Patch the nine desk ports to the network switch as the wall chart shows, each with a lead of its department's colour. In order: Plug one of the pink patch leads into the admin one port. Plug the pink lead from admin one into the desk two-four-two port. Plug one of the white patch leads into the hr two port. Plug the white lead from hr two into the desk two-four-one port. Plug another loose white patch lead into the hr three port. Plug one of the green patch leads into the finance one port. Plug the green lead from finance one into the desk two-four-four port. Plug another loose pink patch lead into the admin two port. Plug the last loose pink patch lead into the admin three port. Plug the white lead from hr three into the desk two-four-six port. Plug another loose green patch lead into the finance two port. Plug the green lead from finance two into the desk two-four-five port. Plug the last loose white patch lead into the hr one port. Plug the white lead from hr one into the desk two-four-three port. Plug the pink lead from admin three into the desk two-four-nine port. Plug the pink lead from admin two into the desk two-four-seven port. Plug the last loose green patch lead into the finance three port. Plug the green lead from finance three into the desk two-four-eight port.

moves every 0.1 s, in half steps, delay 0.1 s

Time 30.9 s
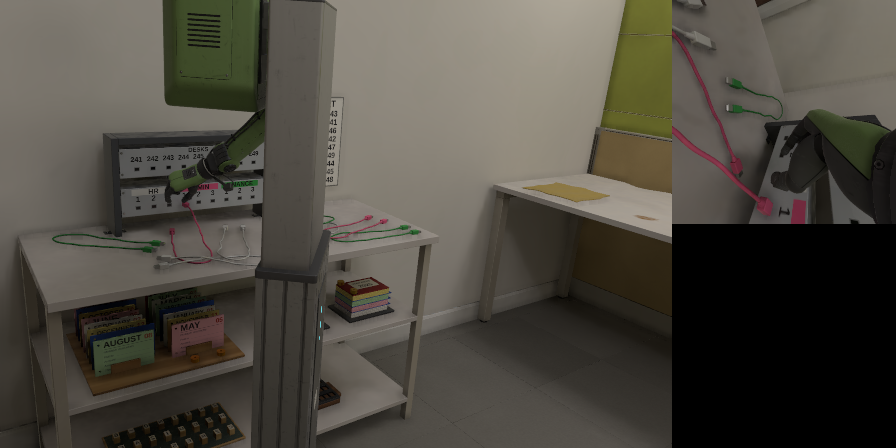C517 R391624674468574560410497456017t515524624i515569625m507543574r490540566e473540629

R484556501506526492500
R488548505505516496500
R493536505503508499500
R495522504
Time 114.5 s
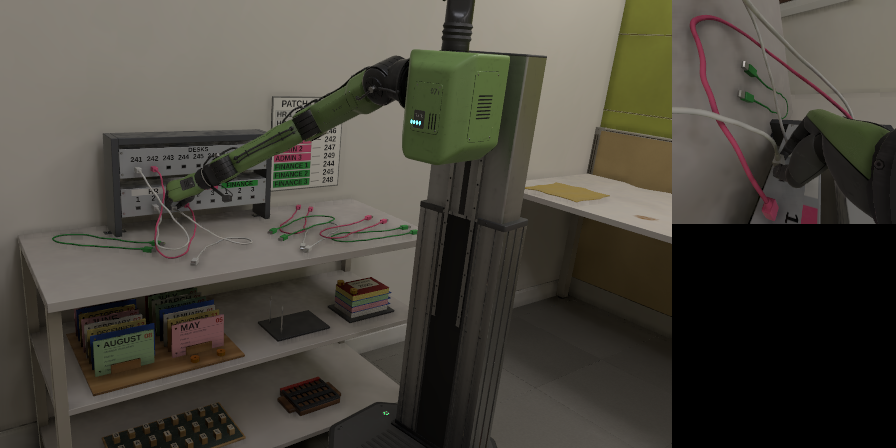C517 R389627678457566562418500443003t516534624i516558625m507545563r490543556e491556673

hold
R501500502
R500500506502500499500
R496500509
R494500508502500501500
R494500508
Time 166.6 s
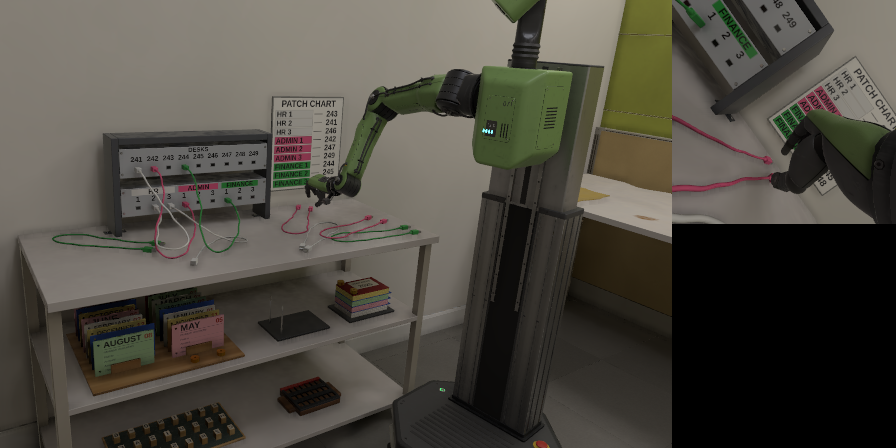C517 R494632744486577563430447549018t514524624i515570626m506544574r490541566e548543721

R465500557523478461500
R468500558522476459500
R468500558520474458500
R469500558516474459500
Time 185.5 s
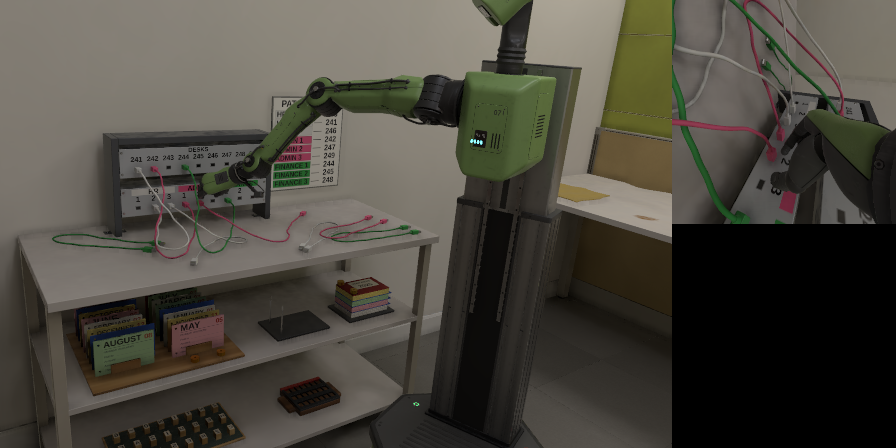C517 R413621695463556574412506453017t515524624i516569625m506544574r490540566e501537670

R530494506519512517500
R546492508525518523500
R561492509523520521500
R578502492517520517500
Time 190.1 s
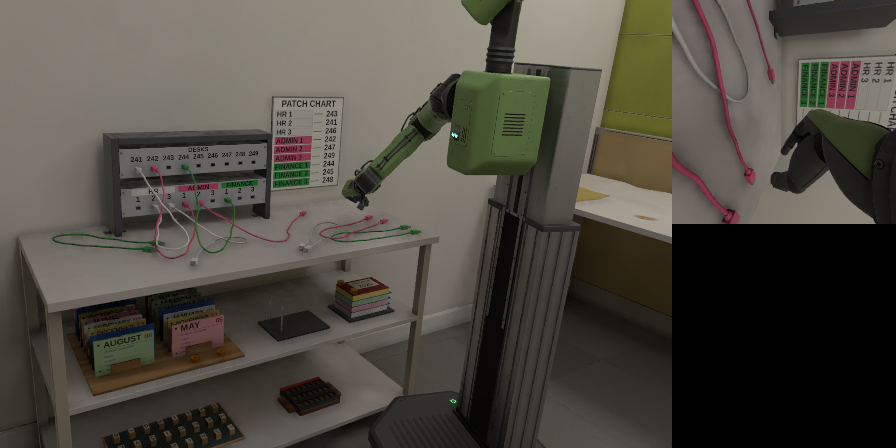C517 R536631740543560567419494558017t515524624i516569625m506544574r490540566e584558728

R518528521
R513522515496500501500
R507512508
hold
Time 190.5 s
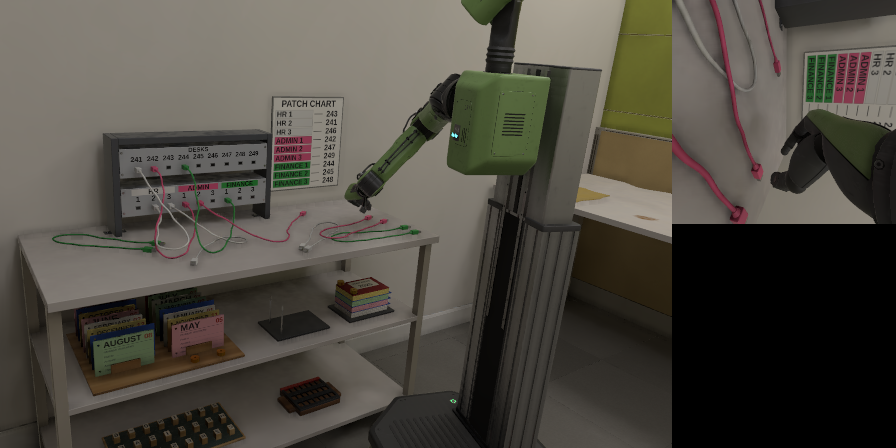C517 R539636744544562565419495559017t515524624i516569625m506544574r490540566e585557728

hold
hold
hold
R507512508499500498500
R512524516496500498500i500501500
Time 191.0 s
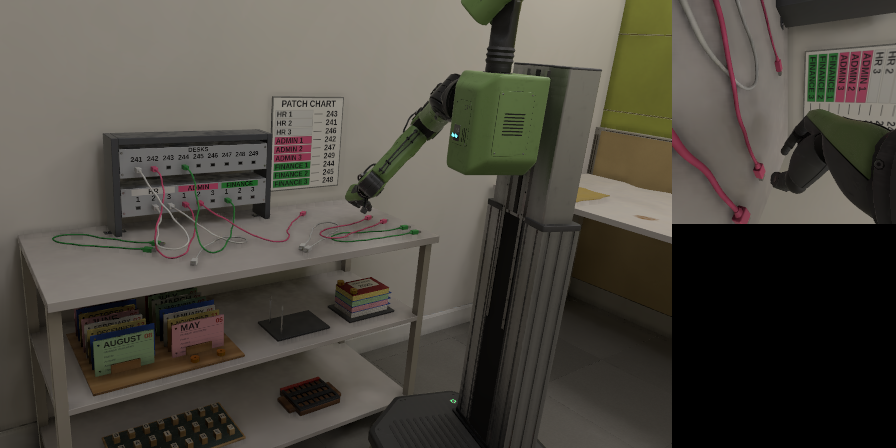C517 R540637745544562565419496559017t515524624i516569625m506544574r490540566e586557728

R516530521494502500500t500505499i500497499r500500499
R516530521493502501500t500502500i500499500r500501500
R514528519494500500500t500507499i500495499r500500499
R513524518494500500500t499499501i499500501r500500501
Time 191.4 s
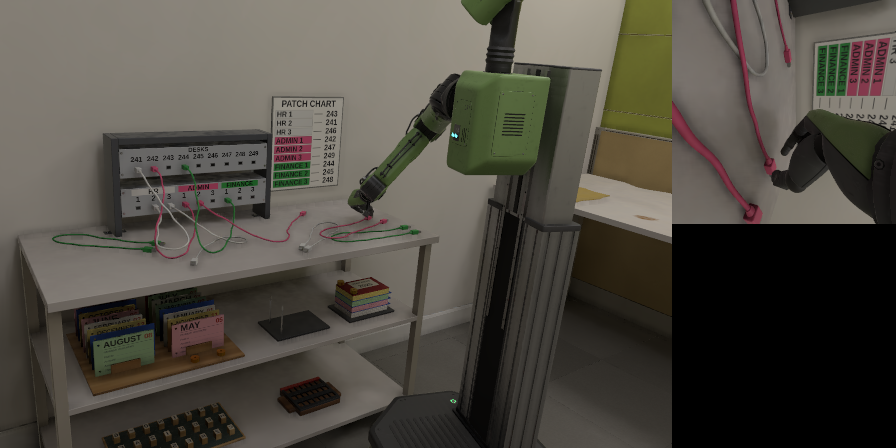C517 R543643748545564562420498559014t515527624i516568625m506544574r490541566e588558728

R509518513496500501500t500504500i500497500r500499500
R508512509t501511497i501490498m500500497r500500498
R504506505497500500500t500498500i500501500m500500501r500500501
Ri499504501m500500501r500500501
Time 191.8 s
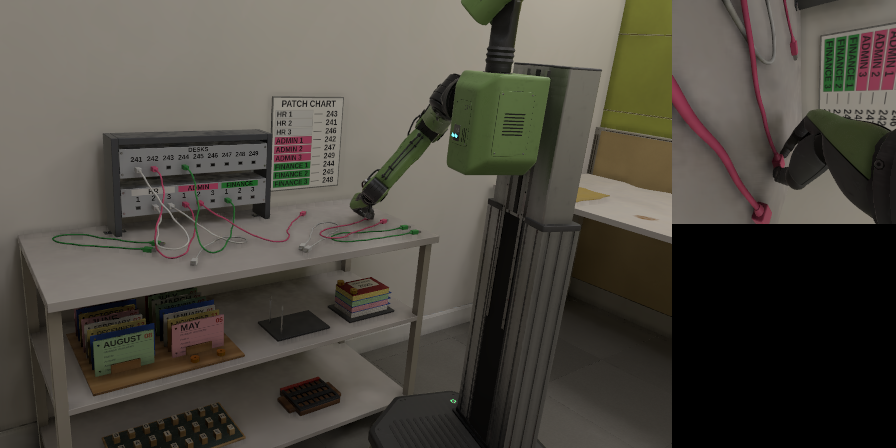C517 R545646751544566560420500560004t516534623i516562624m507544572r490540565e589559727

R500500500500500500500t499492501i499506501
Rt500497501i500502501
Rt500504500i500497500
Rt500506500i500495500
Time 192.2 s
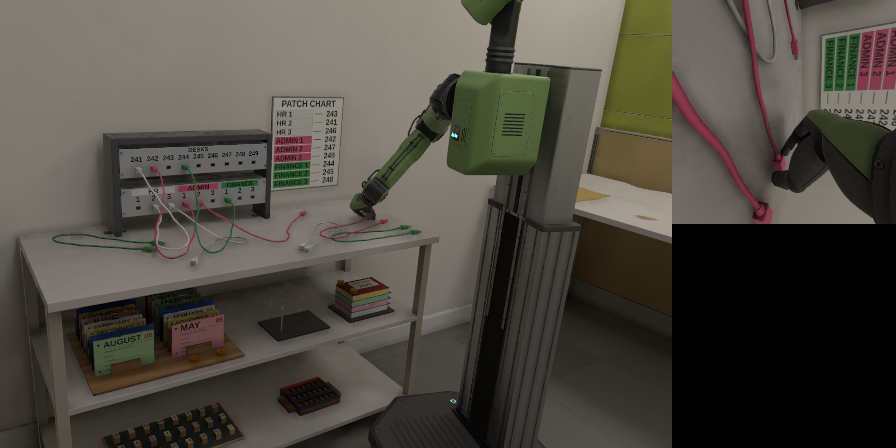C517 R545647751544566560420500560013t515527624i515567626m507544574r490540566e589559727

Rt500506500i500494500
Rt500504500i500495500
Rt500504500i500495500
Rt500502500i500498500
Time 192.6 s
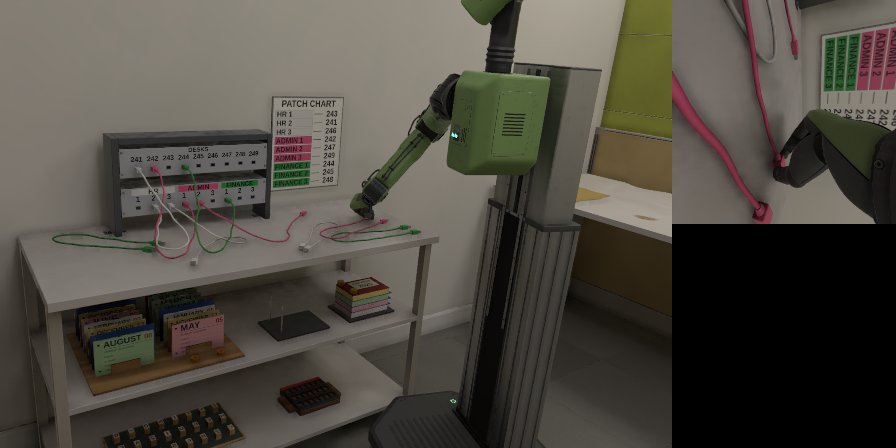C517 R545647751544566560420500560005t515532625i515562626m507544574r490540566e589559727

Rt501512496i502487495m500500499r500500499
Rt503525489i505474488m500500497r500500497
Rt505535483i507466482
Ri507468483m500500497r500500497
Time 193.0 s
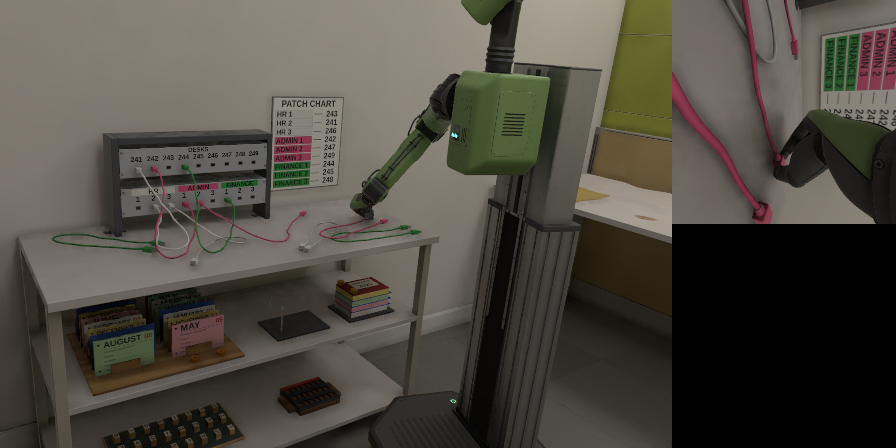C517 R545647751544566560420500559002t515534624i516559625m507544572r490540564e589559727

R499496498m500500497r500500497
R497480497506498500500m500500497r500500497
R492458497513496502500i507467482m500500497r500500497
R480440496518494503500
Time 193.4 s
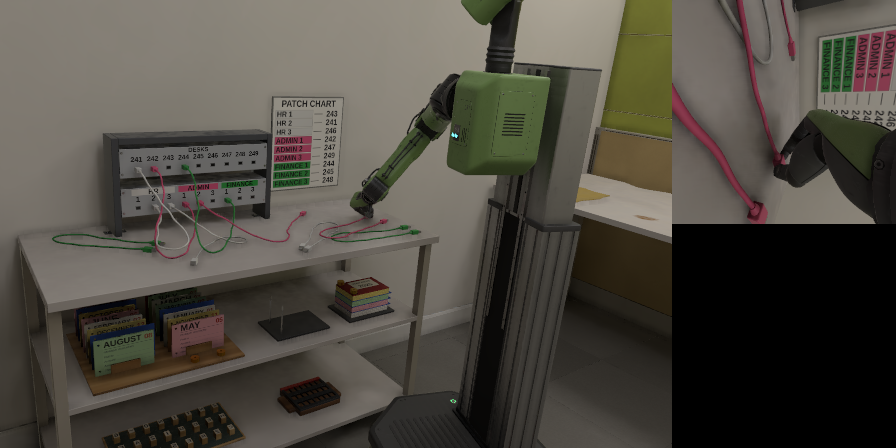C517 R544644751544565562419498559002t515535624i516559625m507544569r490540560e589557728

R467432499521492503500m500500497r500501497
R453426504525492502500
R443424508527492500500m500500497
R441430509523492501500m500500497r500501499
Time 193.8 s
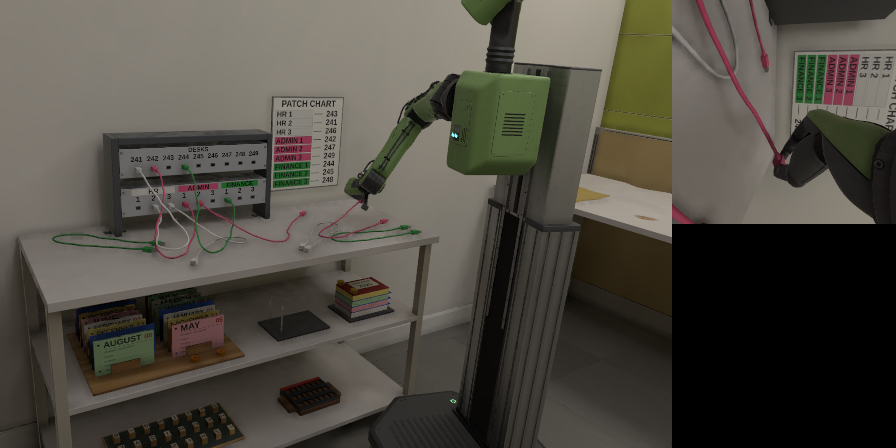C517 R536629752539554574416487553002t515535624i516559625m507544566r490541557e579549730

R450440509521494503500
R463452506515496502500
R473466505513496502500m500501499r500501499
R484480503
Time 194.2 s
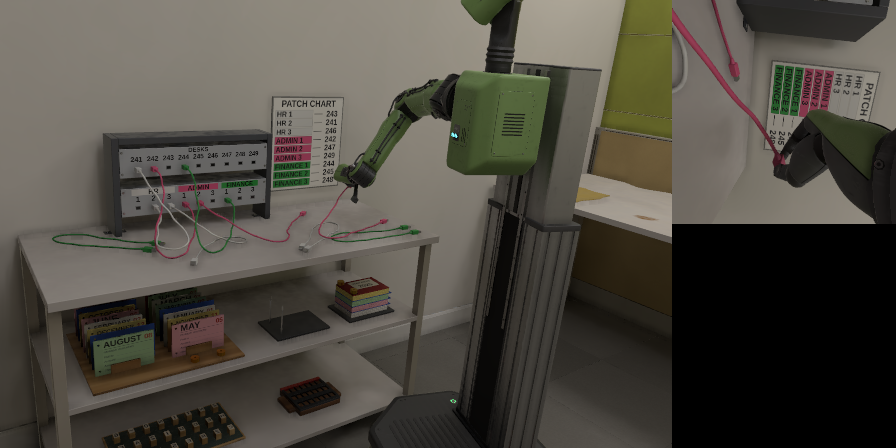C517 R526616754534544583414479547002t515535624i516559625m507544563r490542556e570543730

hold
hold
hold
B501500504
B503500515
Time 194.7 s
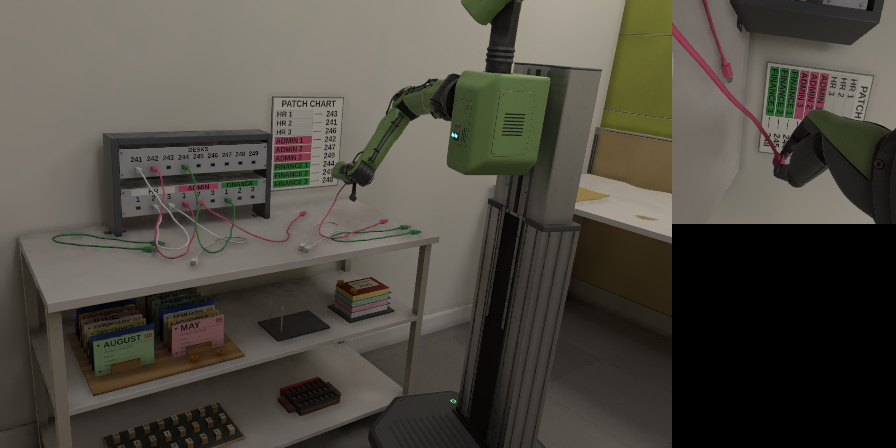C517 R525615754534543584414478546002t515535624i516559625m507545562r490543556e569542730

B507500532
B510500548
R495498497 B513501560
R496498495 B515501568
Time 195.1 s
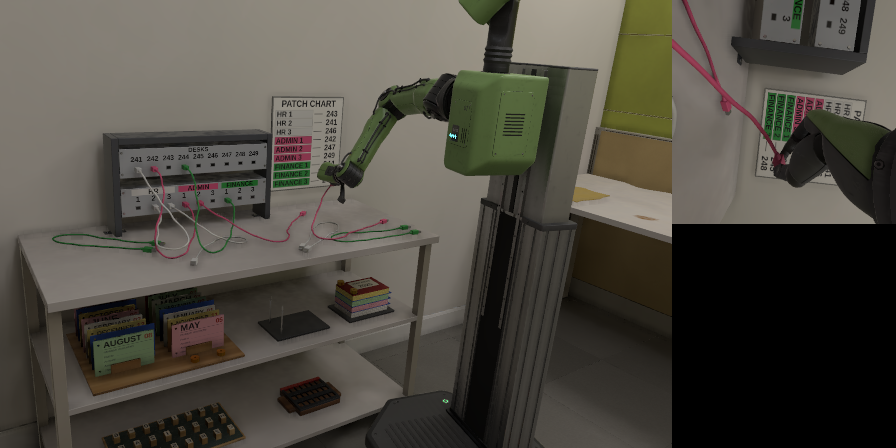C517 R508615743525543587410478537002t515535624i516559625m507545562r490543556e557542725

B515501569
B515501567
B513501562
B511501551
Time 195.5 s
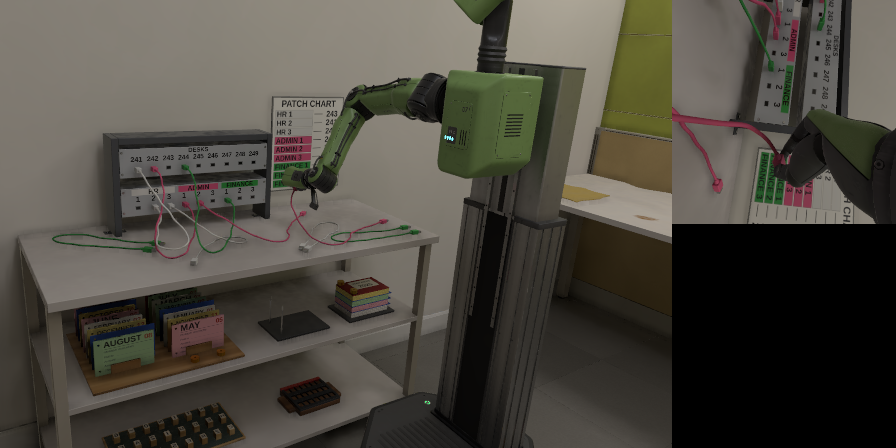C517 R474615713505543590404478516002t515535624i516559625m507545562r490543556e524542704

B508500537
R503500503 B505500520
hold
R503500503
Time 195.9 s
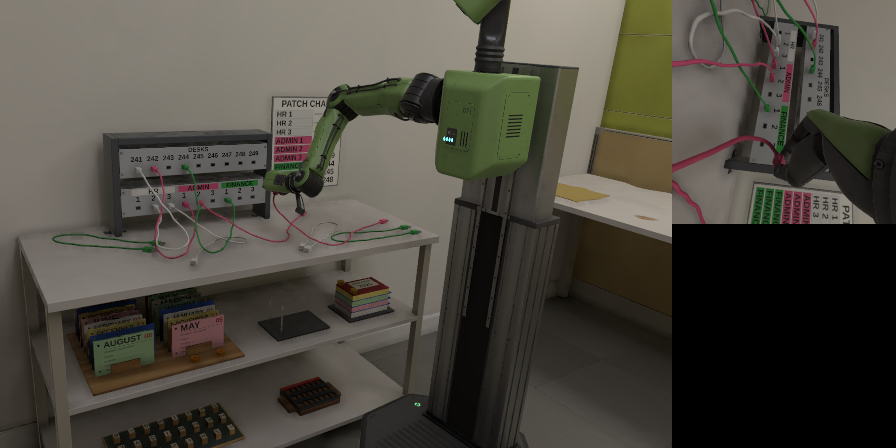C517 R465615702499543590403478509002t515535624i516559625m507545562r490543556e515542697

hold
R500500500
hold
hold
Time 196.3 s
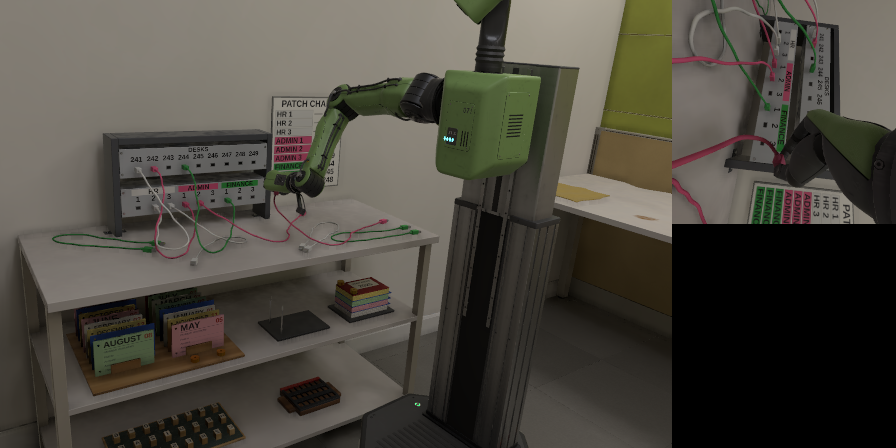C517 R466615702499543590403478509002t515535624i516559625m507545562r490543556e515542697

hold
hold
hold
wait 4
R475504496498492494500
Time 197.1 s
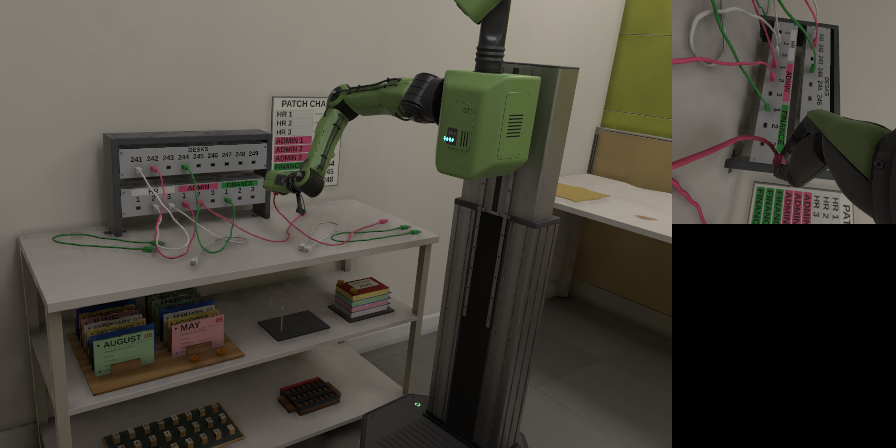C517 R465615702499543590403478509002t515535624i516559625m507545562r490543556e515542697

R450508489496482489500
R425512485495474485500
R411514481494468481500
R402514478491462480500
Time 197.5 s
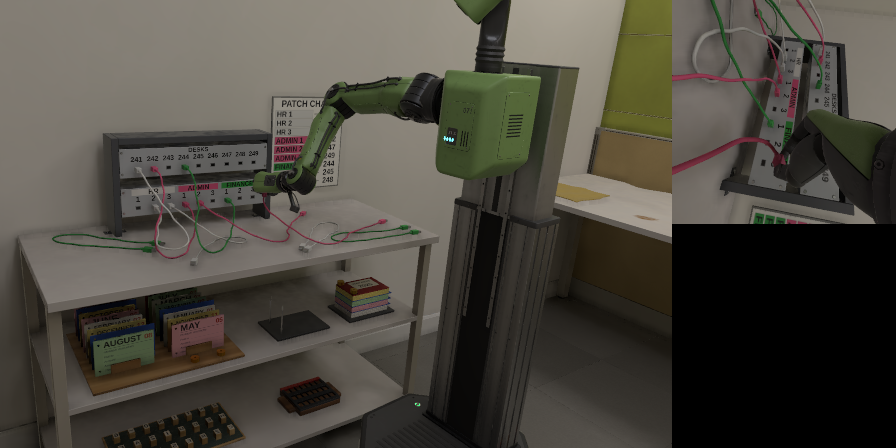C517 R454617700490546588401487496002t515535624i516559625m507545562r490543556e513540696

R400516478489460478500
R405514479485458480500
R414510482484462482500e480478485
R425508489483466487500e503506501
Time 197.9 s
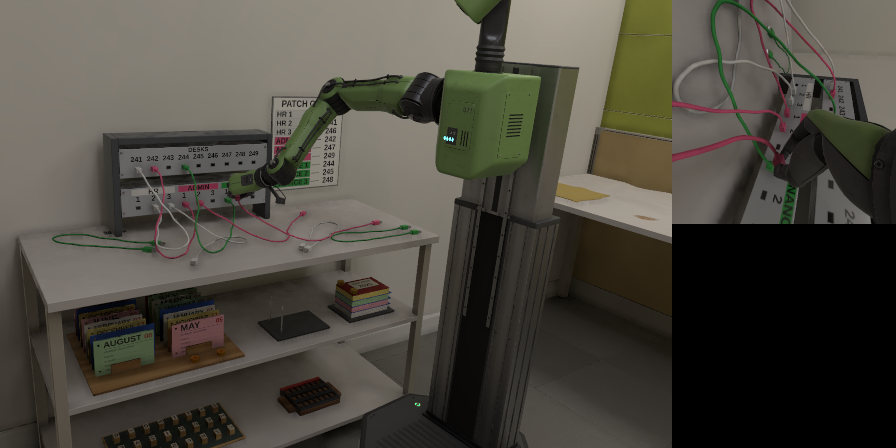C517 R433621696473555579405500468002t515535624i516559625m507545562r490543556e509537693

R438510497484470489500e523536513
R456514508487478494500
R473518513491486499500
R483522512492492501500
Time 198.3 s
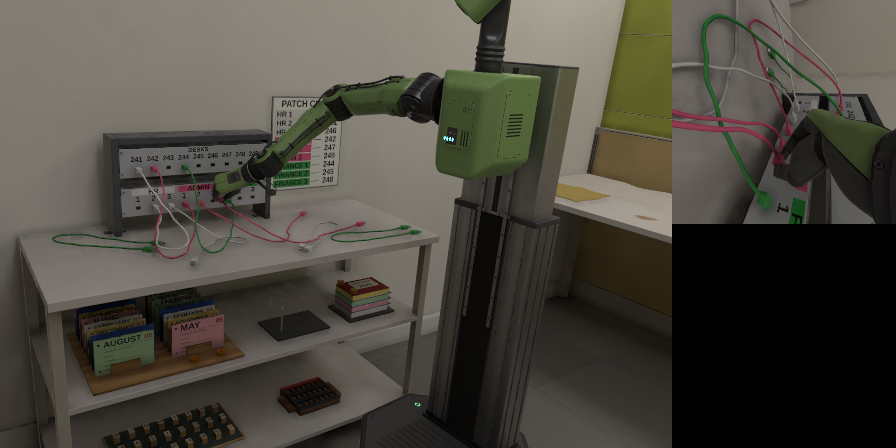C517 R421624697463565567413502450002t515535624i516559625m507545562r490543556e514545695

R486518509494494502500
R493512504
hold
R499500498
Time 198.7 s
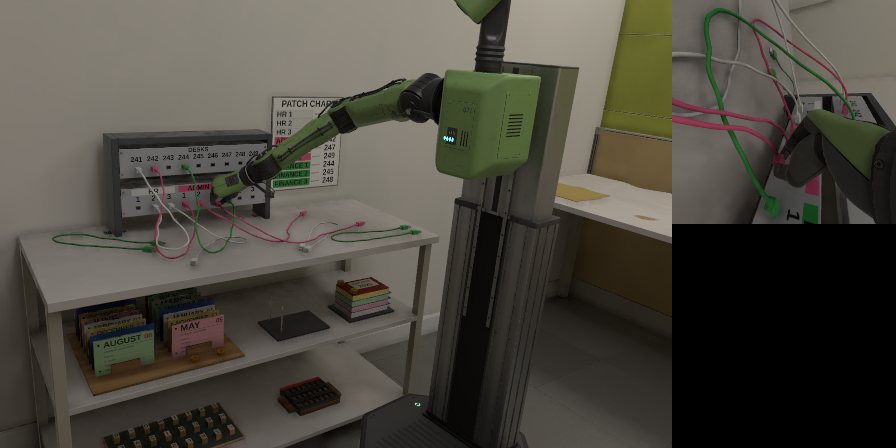C517 R419627698461566564415500448002t515535624i516559625m507545562r490543556e516551695

hold
hold
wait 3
R497498505497496499500
R495496510495494497500
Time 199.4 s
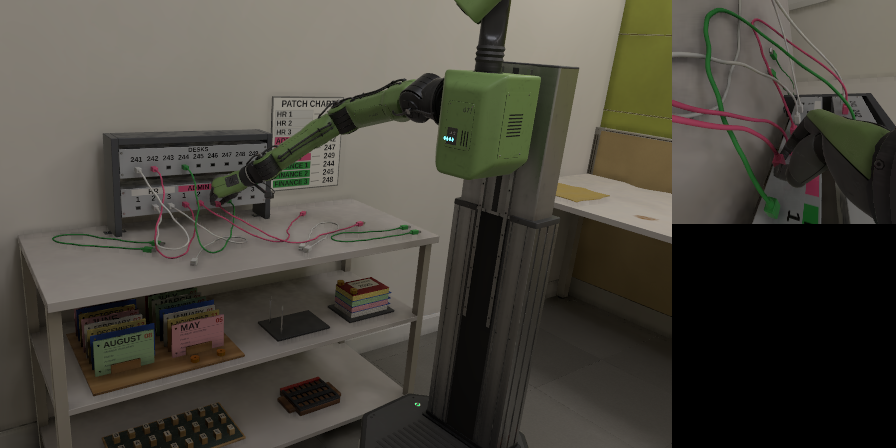C517 R419627698461566564415500448002t515535624i516559625m507545562r490543556e516551695

R494496513496496499500
R495500510
R494500508t505534483i507468483
R495500510501500502500
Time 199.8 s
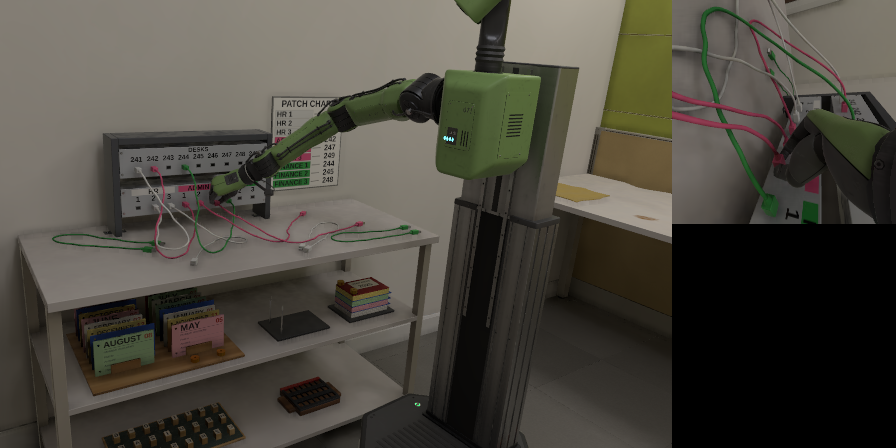C517 R418627700459568561416499446002t515535624i516559625m507545562r490543556e516551695

R496500508
R498500507
R498500507
hold
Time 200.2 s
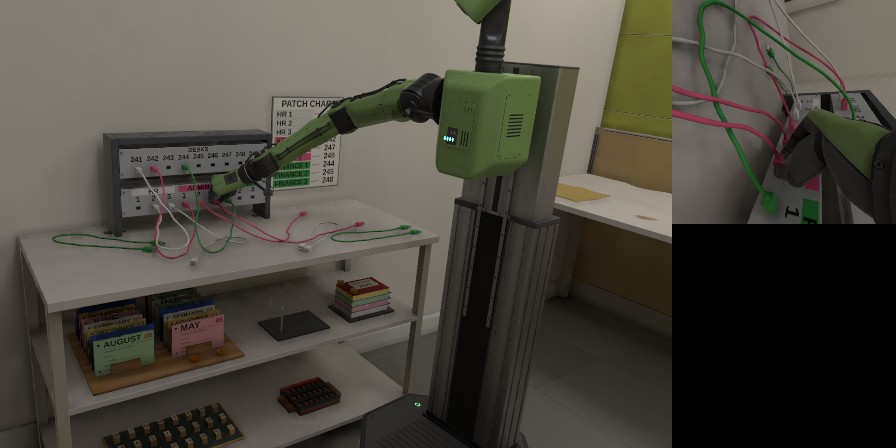C517 R417627701459568561416498445002t515535624i516559625m507545562r490543556e516552695

hold
hold
R497500511
R494500519501498502500
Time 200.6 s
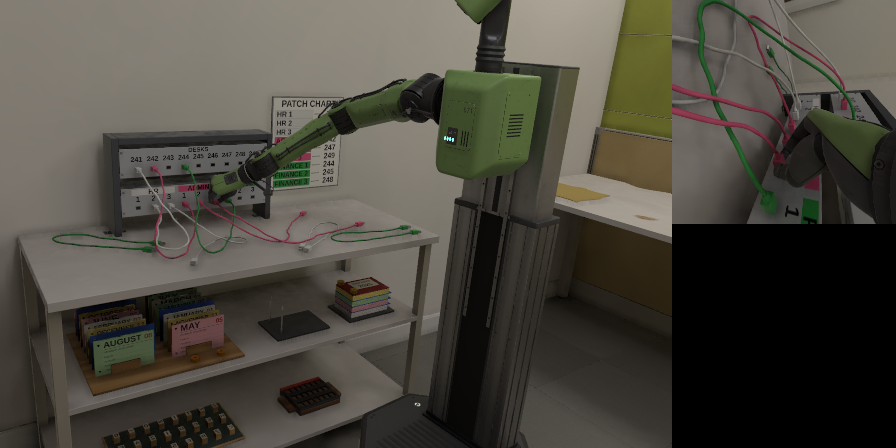C517 R417627701459568561416498445002t516535624i516559625m507545562r490543556e517552695

R493500523
R494502527
R492502534503502501500
R492504539
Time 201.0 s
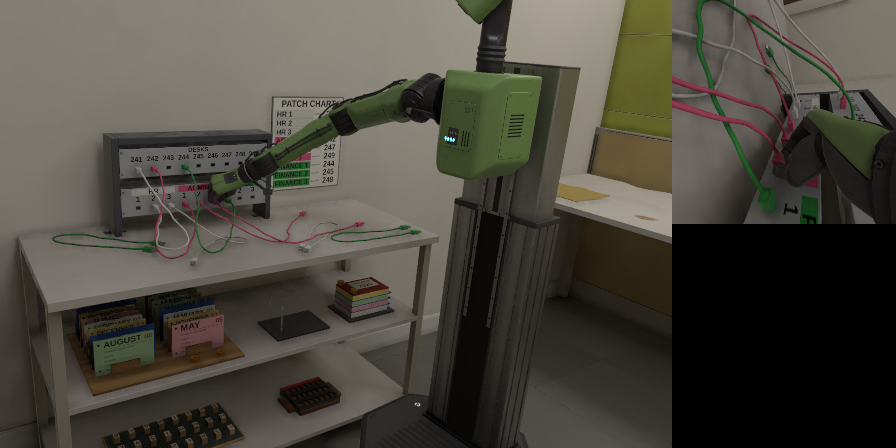C517 R416626703457568560417497444002t519536624i516559625m507545562r490543556e517554695

R493504536503502501500
hold
hold
hold
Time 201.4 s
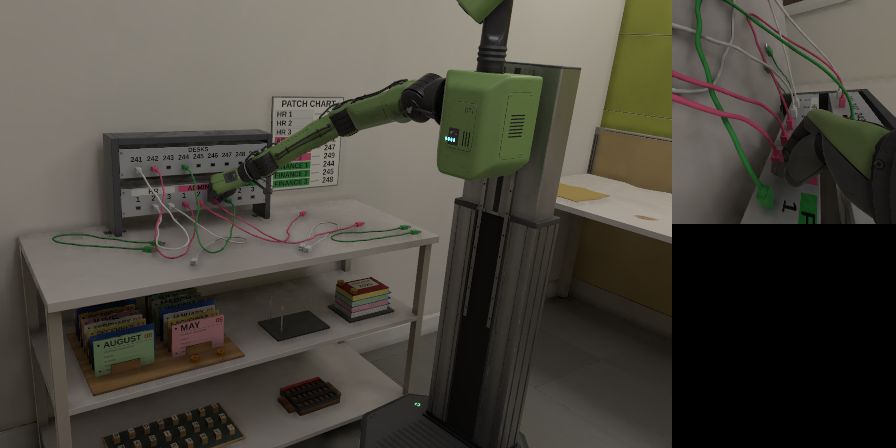C517 R416626704456568559418497443001t521536623i516560625m507545562r490543556e517554694

R493506536
R492506540
Rt499531485i507465482
R495506535504506501500
hold
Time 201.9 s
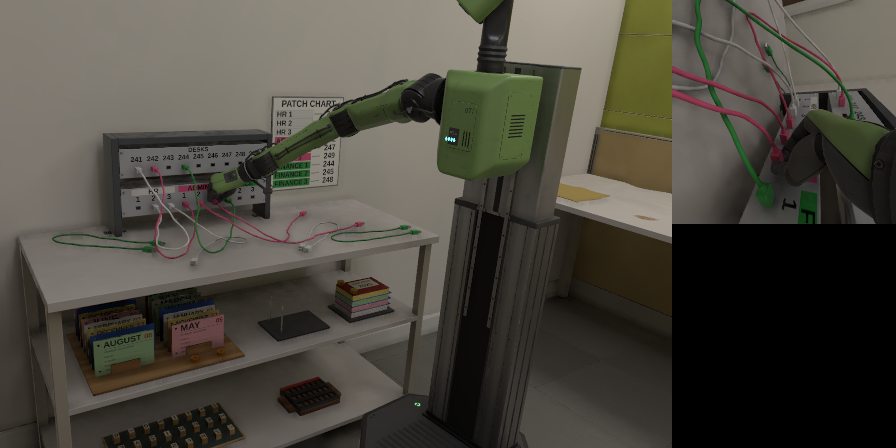C517 R415626705455568559418496442001t522537623i516560625m507545562r490543556e517555694

hold
R496504518
R497502503
R499502503502504499500
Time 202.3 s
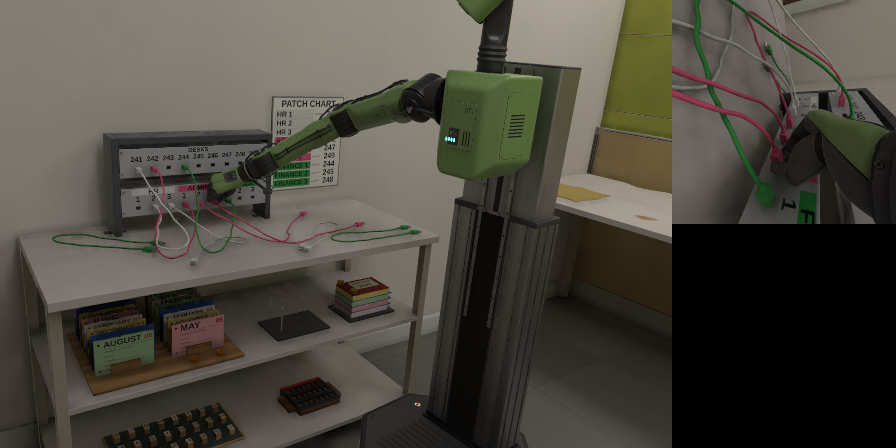C517 R415626704456567560418497443001t522537623i516560625m507545562r490543556e517555694

R499500504
hold
R497500505
hold
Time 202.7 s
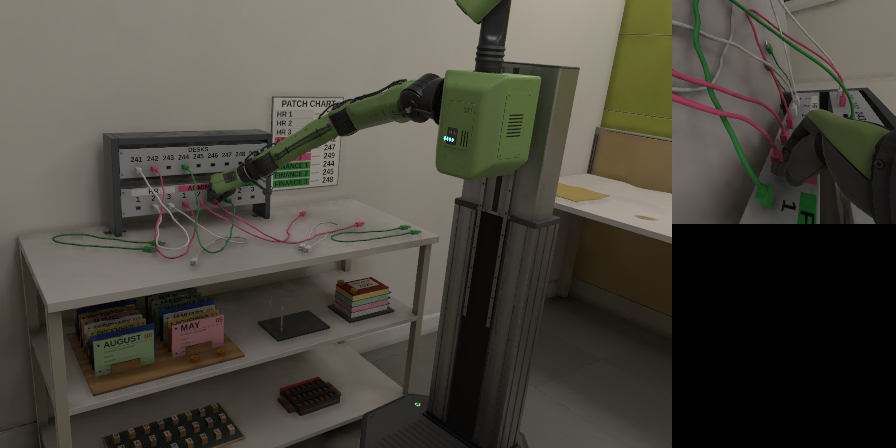C517 R415626704457567561417497444001t521536623i516560625m507545562r490543556e517554695

R499500504
R499500504500500500500
hold
R498500507
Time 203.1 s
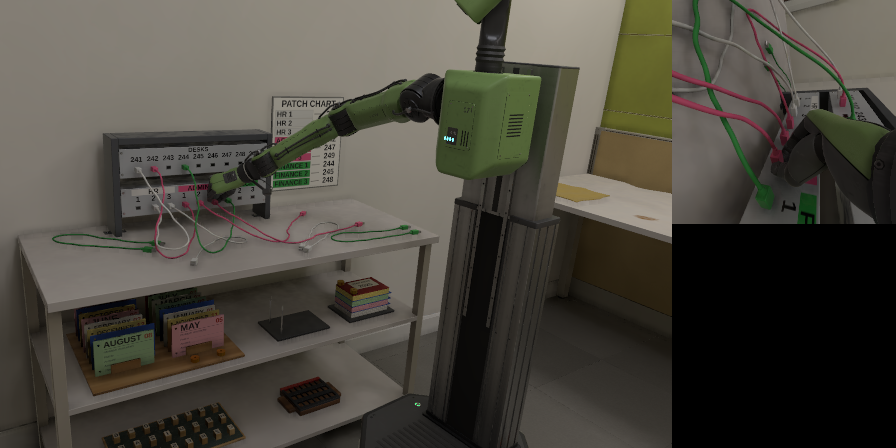C517 R415626704457567561417497444002t521536623i516560625m507545562r490543556e517554695

hold
R499500504
hold
hold
R500500500500500500500
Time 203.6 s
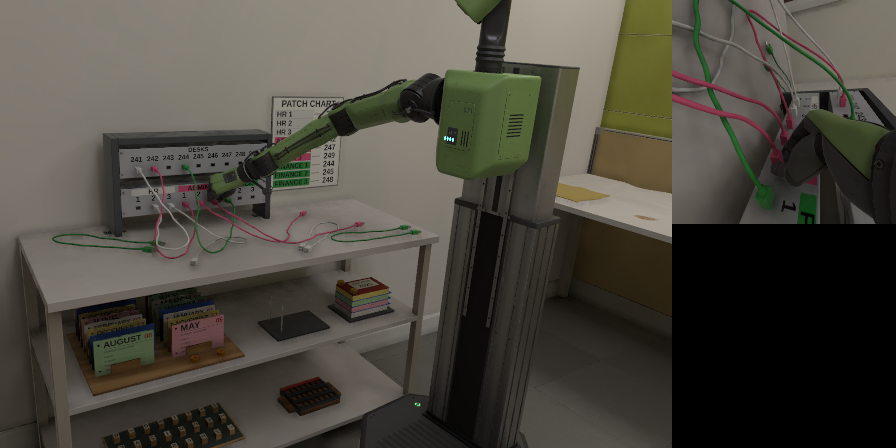C517 R415626704457567560417497444002t521536623i516560625m507545562r490543556e517553695

hold
Rt501533483i507467482
hold
Rt500528487i506471486
Rt500512496i502487496
Rt500499500i500501500
Rt500498500i500502500
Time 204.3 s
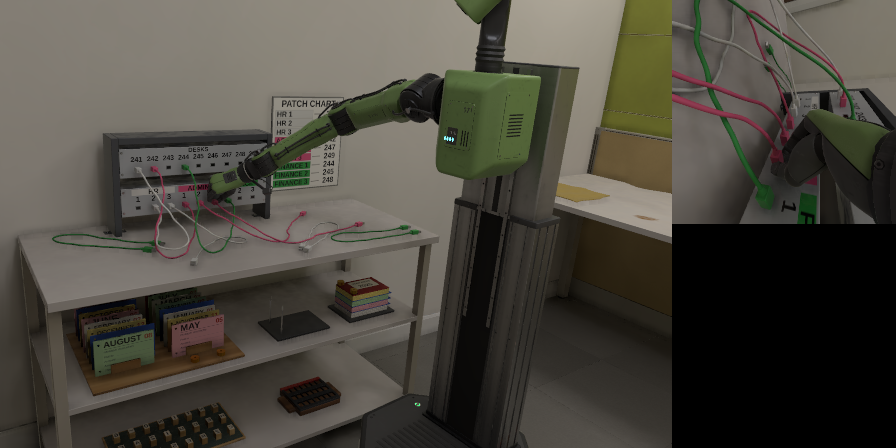C517 R415626704457567560417497444003t521535624i515561626m507545562r490543556e517553695

Rt500497500i500503500
Rt500497500i500503500
Rt500497500
Rt499497500m500500502r500499502
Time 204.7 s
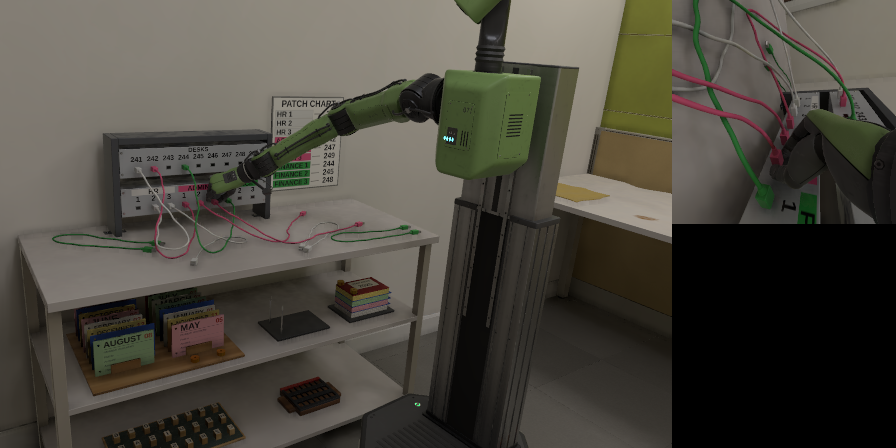C517 R415626704457567560417497444008t521532624i515564626m507545562r490543556e517553695

Rt497498501m500499507r500499505
Rt496498501m500498507r500497506
R500500500t496499501m499500505r500498506
Rt497499500m499501504r500499505
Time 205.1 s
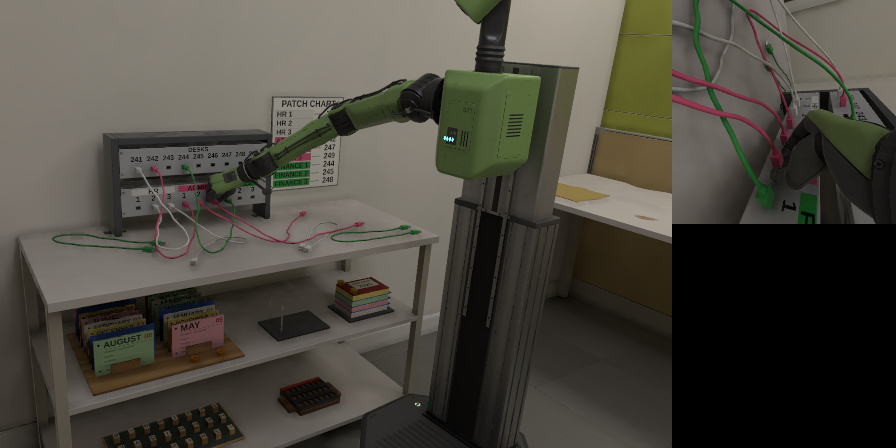C517 R415626704457567560417497444011t517529625i515565626m507544569r490540562e517553695

Rm500500502
Rm500500502
R506502492500502500500m500500502
R513504481499504498500
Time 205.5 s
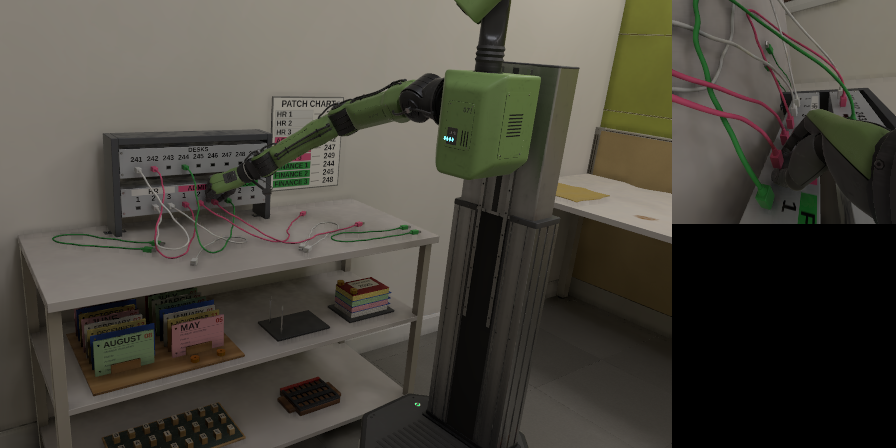C517 R415626704457567560417497444011t516528624i516565626m506544572r490540565e517553695

R516506473m500500502r500500501
R518506471499502496500
R512504479
hold
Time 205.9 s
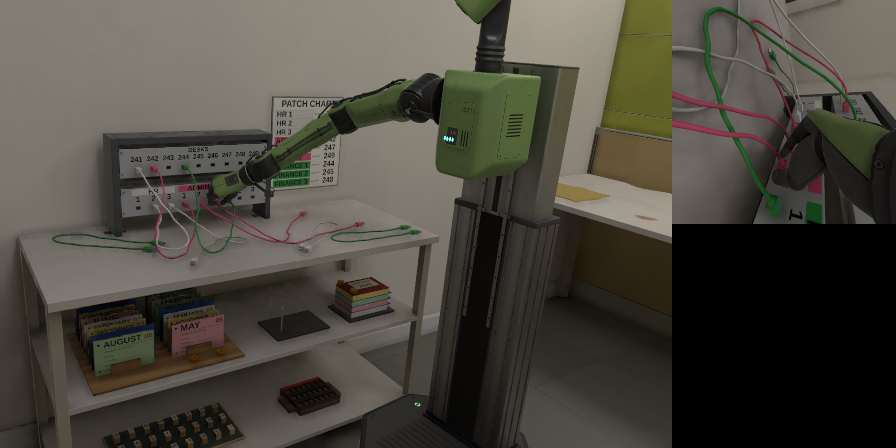C517 R419628699460568561416499446012t515528624i516565626m506544574r490540566e517552695

hold
hold
R501500497t500505500i500494500
hold
R501500497t499505500i500494500
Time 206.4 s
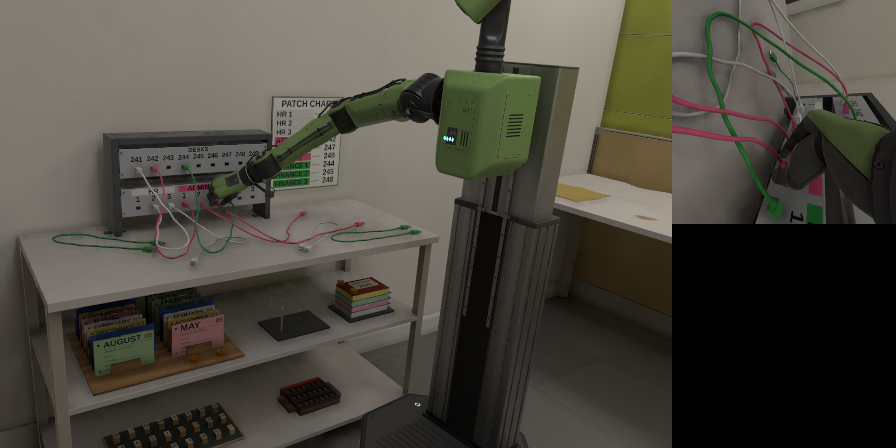C517 R419628698460569561416499446008t515530625i515562626m506544574r490540566e517551695

Rt500505500i501494500
Rt500505500i501494500
Rt500505500i501493500
Rt500505500
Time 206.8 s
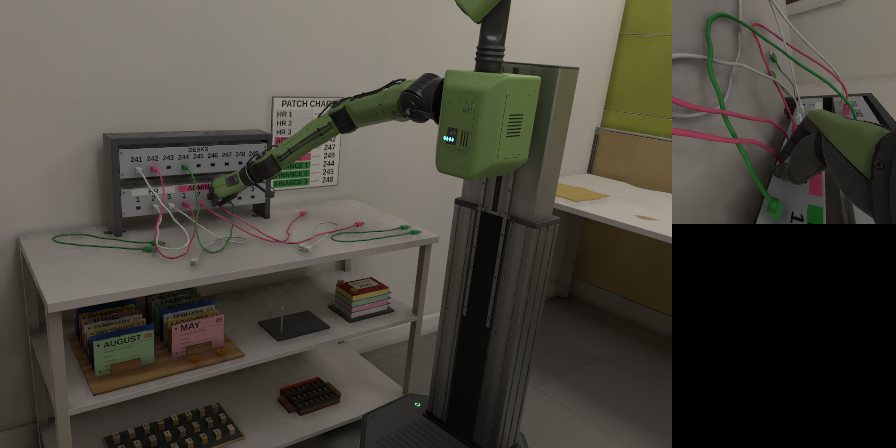C517 R419628698460569561416499446000t515536625i516556626m506544574r490540566e517551695

Rt500505499i501493498
Rt501512496i502487495m500500498r500501498
R499498504t501518494i503481493m500500497r500500497
R499498509t501518493i503480492m500500497r500500497
R496498514t502519493i504479492m500500497r500500497
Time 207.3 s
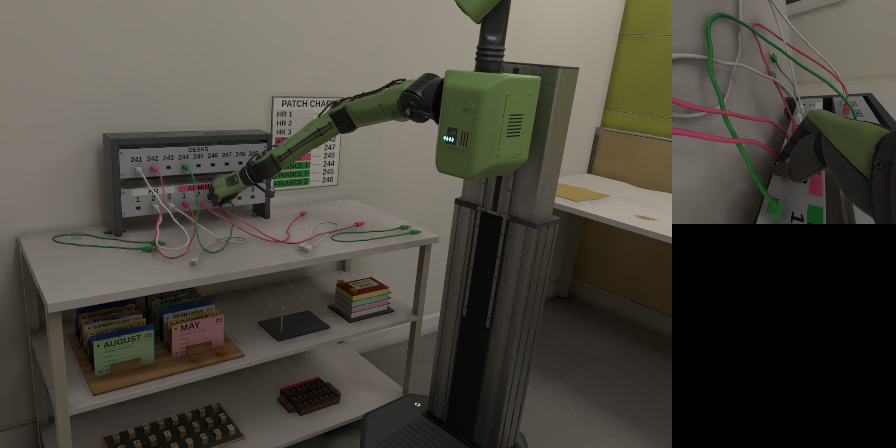C517 R419628698460569561416499446000t515537625i516554626m506544572r490541564e517551695

R495498516m500500497r500500497
R496498518m500500497r500500497
R493498523m500500497r500500497
Rm500500497r500501497
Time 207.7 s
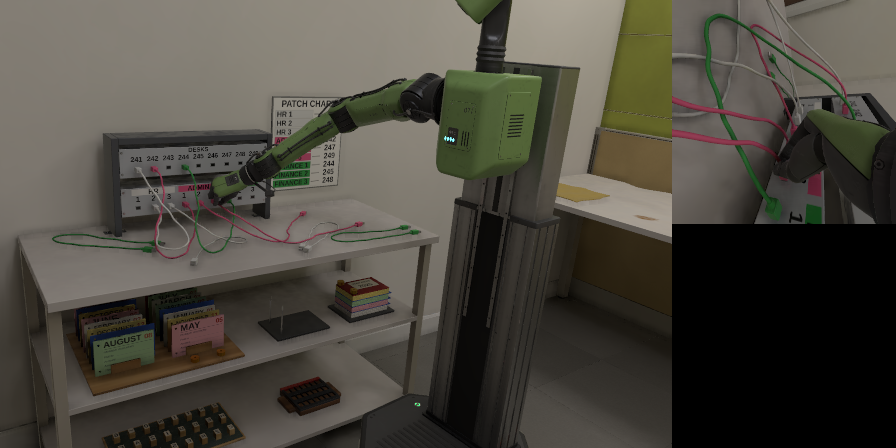C517 R419627698459569560416498445000t516537625i516553626m506544568r490540560e516551695

R495500525
Rm500500497r500501498
hold
hold
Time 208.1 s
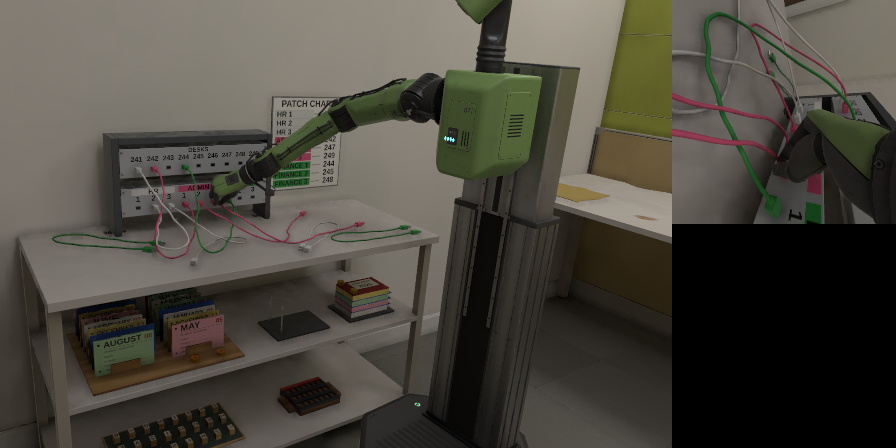C517 R419627699459569560417498445000t517537625i516552626m506544565r490541557e516551695

R493500523503502501500m500501499r500501499
R492502526503502503500
R492502526
hold
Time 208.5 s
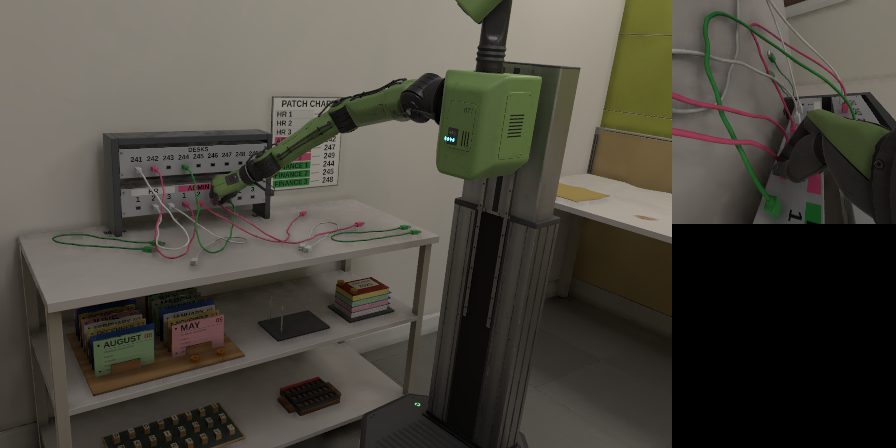C517 R418627699459569559417498445000t517536625i516552626m506545563r490542556e517552695

hold
hold
R494500527504502501500
R494500532
R494500532
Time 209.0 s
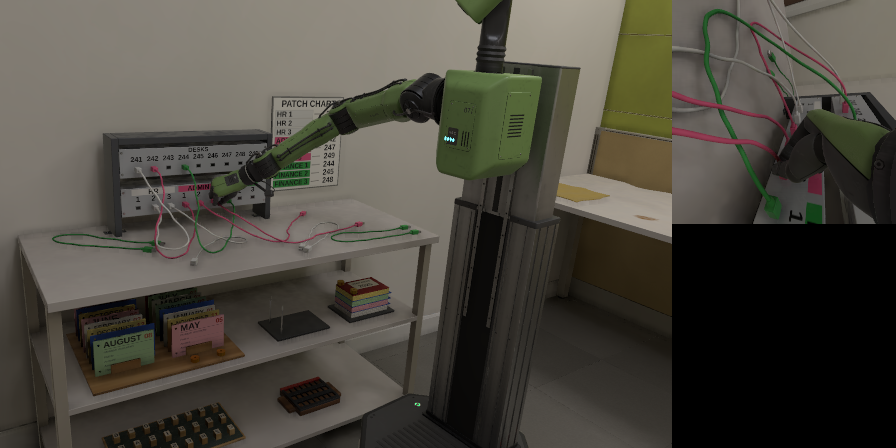C517 R418628699458569559417498444000t518536625i516552626m506545563r490543556e517553695

hold
hold
R502500512t498518493i503484493r500500501
R507500496504504499500t498512496i502492496m500499505r500499504
